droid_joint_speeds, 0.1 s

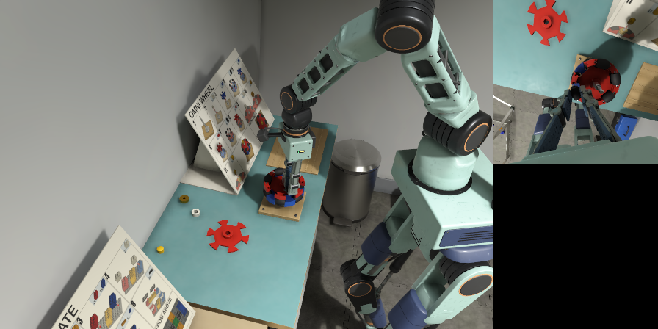R joints -24 34 -52 131 47 37 110, 364 -129 124, 0 0 -100, 12 -99 0, 21. Torso joints 409. Base. Camera 603 796 996, -10 -76 -65, -99 12 0

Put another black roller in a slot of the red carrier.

[0.01, 0.00, 0.00, 0.00, 0.00, 0.00, -0.01, 1.00, 0.000, 0.000, 0.000, 0.00]
